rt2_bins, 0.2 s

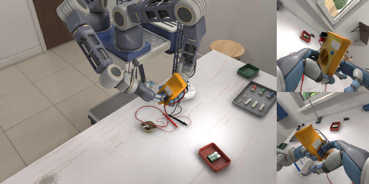R 336 467 138, -90 -9 -42, 8 93 -37, 58, tips 12 4 105, 20 76 105, 6 73 105, -9 34 55. L 320 503 124, 98 -20 4, -21 -94 28, 65, tips 8 0 104, 17 -78 106, 4 -77 105, -10 -77 102. Camera 914 975 791, -51 -56 -66, -73 68 -1

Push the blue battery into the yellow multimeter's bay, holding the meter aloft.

0 140 126 132 133 134 126 62 128 128 128 128 128 128 128 128 128 128 128 128 128 128 128 128 128 128 97 128 128 128 128 128 128 128 128 128 128 128 128
